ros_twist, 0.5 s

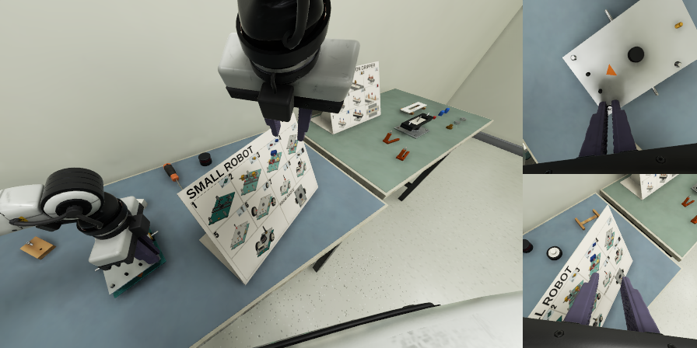R 415 -123 1202, 50 -29 -82, -51 -86 -1, 36. L 364 224 910, 0 0 -100, 100 9 0, 8. Base. Camera 148 -16 1376, 68 -14 -72, -20 -98 0

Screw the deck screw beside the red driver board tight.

right_twist: {linear: {x: 0.000, y: 0.000, z: 0.000}, angular: {x: 0.00, y: 0.00, z: 0.00}}
right_gripper: {position: 0.036}
left_twist: {linear: {x: 0.000, y: 0.000, z: 0.000}, angular: {x: 0.00, y: 0.00, z: -0.56}}
left_gripper: {position: 0.000}
cmd_vel: {linear: {x: 0.000, y: 0.000}, angular: {z: 0.000}}
